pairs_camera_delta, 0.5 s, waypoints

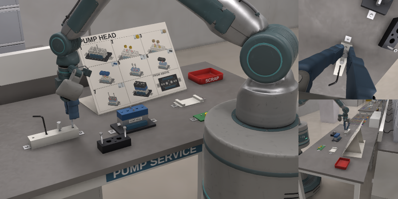R -252 51 1426, 3 92 39, 48 33 -81, 13. Base. Camera 675, -3 -92 -39

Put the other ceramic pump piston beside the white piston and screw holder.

position x=+0 y=+25 z=+11 rotation rx=+0.2 ry=-0.2 rz=+0.3 grip=-6 | base forward=+0 left=+0 turn_left=+0.0
